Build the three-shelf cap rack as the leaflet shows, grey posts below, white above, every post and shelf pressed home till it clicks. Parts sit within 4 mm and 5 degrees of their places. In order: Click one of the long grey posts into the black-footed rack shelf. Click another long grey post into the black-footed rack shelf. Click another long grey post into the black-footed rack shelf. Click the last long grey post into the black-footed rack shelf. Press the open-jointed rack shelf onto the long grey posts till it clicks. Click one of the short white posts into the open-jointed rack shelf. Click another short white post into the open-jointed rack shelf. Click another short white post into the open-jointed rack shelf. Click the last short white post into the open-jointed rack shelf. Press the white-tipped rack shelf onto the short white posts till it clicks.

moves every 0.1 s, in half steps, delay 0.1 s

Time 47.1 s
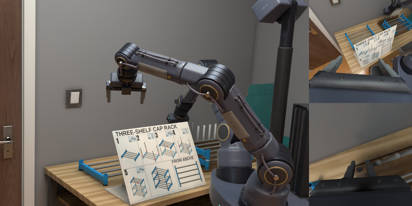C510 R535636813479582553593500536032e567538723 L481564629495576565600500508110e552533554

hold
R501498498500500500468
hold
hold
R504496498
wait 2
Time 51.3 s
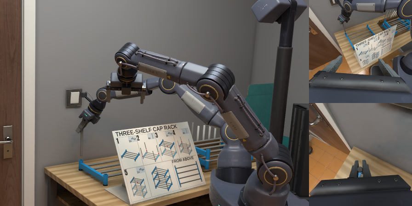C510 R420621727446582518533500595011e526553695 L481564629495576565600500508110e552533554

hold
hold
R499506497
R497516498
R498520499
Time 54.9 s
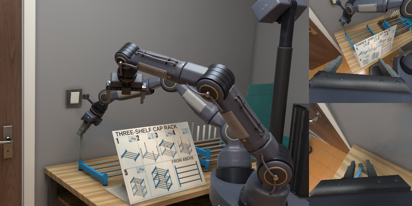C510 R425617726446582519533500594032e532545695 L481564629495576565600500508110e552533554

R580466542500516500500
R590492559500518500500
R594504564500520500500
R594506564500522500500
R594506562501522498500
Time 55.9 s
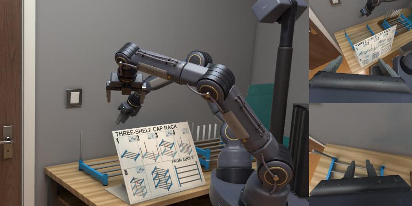C510 R471614756455582536563500578032e558527700 L481564629495576565600500508110e552534554

R594504564500522500500
R592506563501520498500
R594504564501520498500
R594506562500520500500
R595504563500520500500
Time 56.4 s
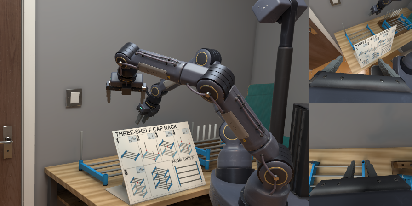C510 R495616773463582544576500565032e566525702 L481564629495576565600500508110e552534554

R597506564500522500500
R594504562500520500500
R595506563500520500500
R597504564500522500500
R597506564500522500500
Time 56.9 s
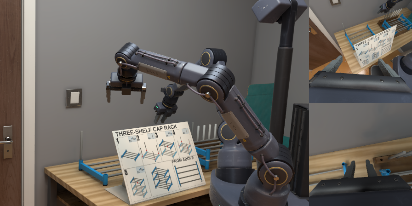C510 R517617788471582549586500551032e571525705 L481564629495576565600500508110e552534554

R596506561500520500500
R595506560500520500500
R585504556500518500500
R572502547501516498500
R550502529501512498500
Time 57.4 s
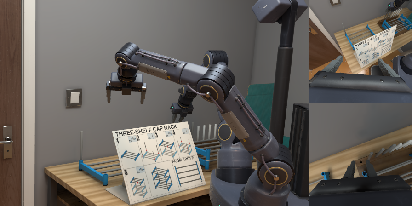C510 R541619804480582553594500534032e574527711 L481564629495576565600500508110e552534554

R527500514502506501500
R514498505
hold
hold
R501498498
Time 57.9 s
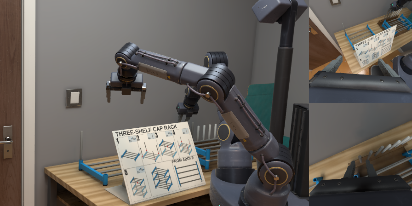C510 R548620809483582555596500529032e574528713 L481564629495576565600500508110e552534554

R501502503
R500510507
R497524515
R493540524
R490550532
R491550535
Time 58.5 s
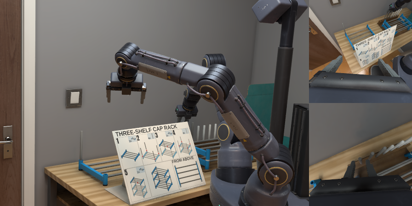C510 R547626813483582555596500529032e571534720 L481564629495576565600500508110e552534554

R492544529
R496530519500500500500
R499516509
R501504503
hold
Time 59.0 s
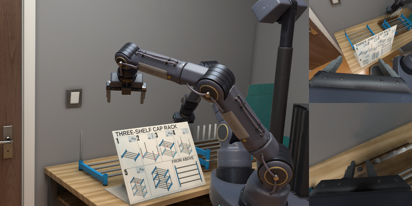C510 R545635819483582555596500529032e569541726 L481564629495576565600500508110e552534554

hold
hold
R503498499500500500468
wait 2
R502496497
hold
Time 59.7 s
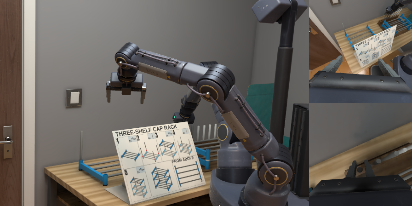C510 R545635820483582555596500529012e569541726 L481564629495576565600500508110e552534554

hold
R501490498
R501478498
R503452499
R504422498
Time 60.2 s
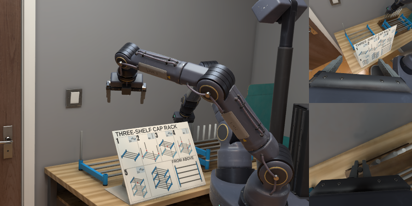C510 R545632819483582555596500529011e569539724 L481564629495576565600500508110e552534554

R496412485500494500500
R477422463500484500500
R462448442500472500500
R452474428500464500500
R449492422500462500500
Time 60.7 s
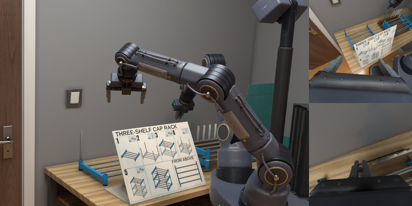C510 R539615811476582552590500543011e575529714 L481564629495576565600500508110e552534554

R449498419500462500500
R448498416499460502500
R449498419499460502500
R447498418500460500500
R450498417500462500500
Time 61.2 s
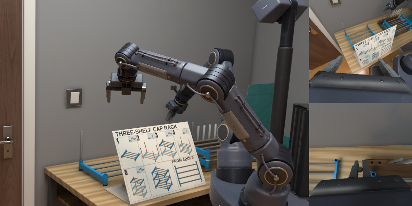C510 R524615790459582540570500572011e580524708 L481564629495576565600500508110e552534554

R448496416499462502500
R448498416499460502500
R450498417500460500500
R451498416500460500500
R451496416500462500500
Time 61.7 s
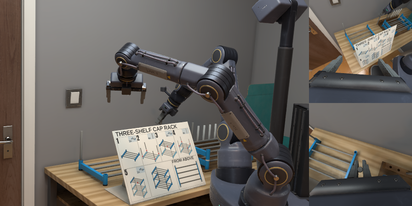C510 R511615769448582523540500592011e582522704 L481564629495576565600500508110e552534554

R449496415500460500500
R451496416500460500500
R453498417497462501500
R453498417497462501500
R453498417500460500500
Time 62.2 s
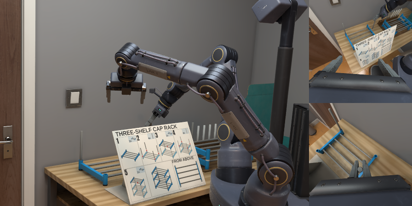C510 R498614749443582505509500600011e582522704 L481564629495576565600500508110e552534554

R454498415500460500500
R452498414500460500500
R453496417499462502500
R455496416500462500500
R455496416500460500500
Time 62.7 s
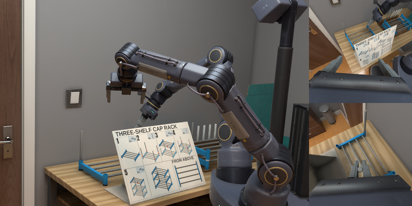C510 R484614725445582482470500595011e576525708 L481564629495576565600500508110e552534554

R457498417500462500500
R457498417499462502500
R455496416501462503500e459526521
R456496419501462503500
R458498420500462500500
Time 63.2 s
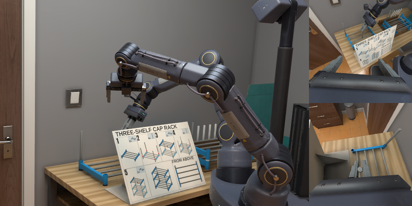C510 R471614703455582465438500579011e566530712 L481564629495576565600500508110e552534554

R457498417500460500500
R457496415500460500500
R459504421500464500500
R464518429500466500500
R474528446499476502500
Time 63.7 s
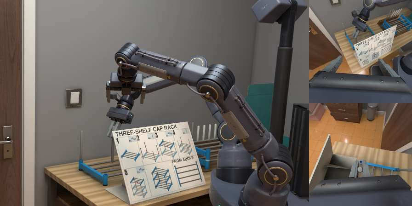C510 R460615683470582451415500553011e549540712 L481564629495576565600500508110e552533554

R488530472499488502500
R500522493
R503510499
R503502499502500501500
hold
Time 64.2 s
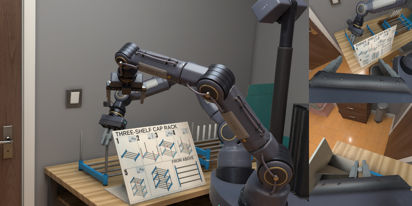C510 R457621677474582448411500545011e545543713 L481564629495576565600500508110e552533554

hold
hold
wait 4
R502506494
R501516491
R501522491
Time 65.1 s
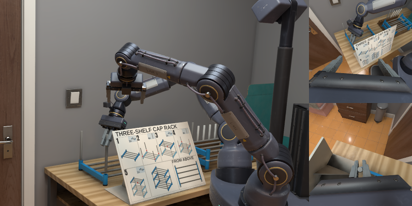C510 R457623677474582449411500545011e544544713 L481564629495576565600500508110e552533554

R503522495
R504526498
R504528498
R501530498
R501528498
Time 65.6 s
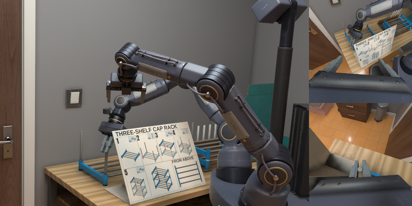C510 R457630676474582449411500545011e542547714 L481564629495576565600500508110e552533554

R503526499
R503530499500500500500
R503532499
hold
R504526498
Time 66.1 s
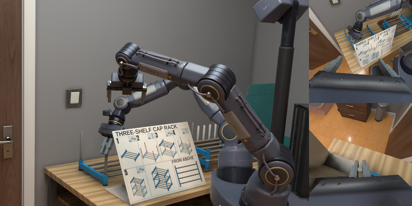C510 R457631676474582449411500545011e541548714 L481564629495576565600500508110e552534554

R504520498
R503514499
R504510498
R504508498
hold
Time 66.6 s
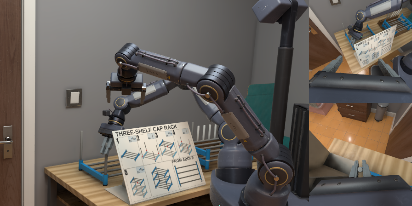C510 R457631676474582449411500545011e542547714 L481564629495576565600500508110e552534554

hold
R504508498500500500521
hold
hold
hold
hold
